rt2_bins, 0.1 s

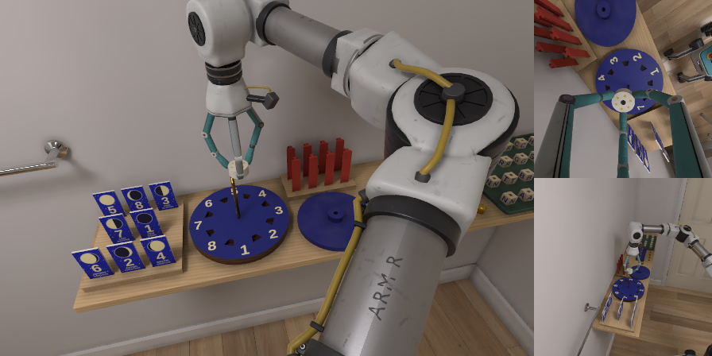R 649 -323 181, 8 0 -100, -43 90 -4, 37, tips 0 -24 199, 22 13 199, -22 13 199. Base. Camera 101 -262 592, 75 -17 -64, -27 -96 -7

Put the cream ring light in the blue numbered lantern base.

0 128 129 127 128 128 128 222 128 128 128 128 128 128 128 128 128 128 128 128
